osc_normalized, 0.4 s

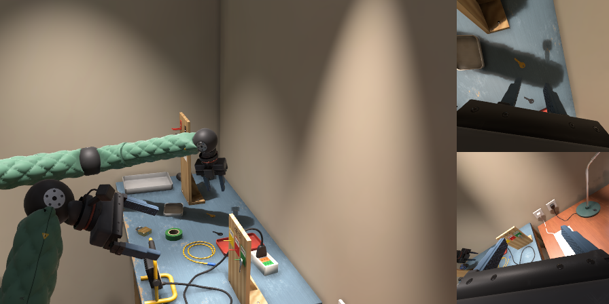R 510 -550 387, 88 -16 -44, -32 -89 -32, 110. L 980 73 139, 25 9 -97, 74 -66 13, 45. Base. Camera 236 -1358 863, 46 82 -34, 88 -48 1

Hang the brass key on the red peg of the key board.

[0.002, 0.000, -0.001, 0.000, 0.000, 0.000, -1.00, 0.045, 0.132, -0.448, 0.302, 0.042, 0.707, 0.18, 0.000, 0.000, 0.000]
